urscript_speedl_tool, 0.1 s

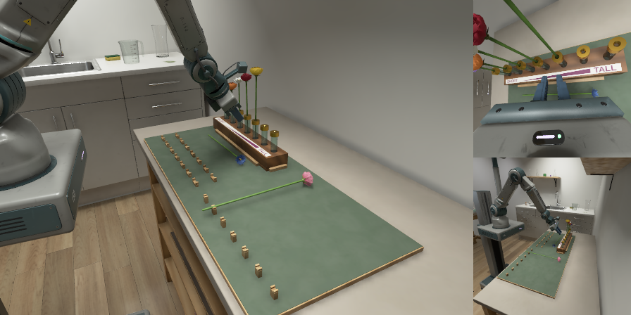R -5 312 929, 40 76 51, 42 34 -84, 17. Base. Camera 1273, -1 44 90, 100 2 0

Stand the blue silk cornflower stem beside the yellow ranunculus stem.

speedl(in_tool([-0.067, -0.031, 0.037, -0.28, -0.60, 1.39]), a=5)
rq_move(215)
set_base([0.000, 0.000, 0.00])
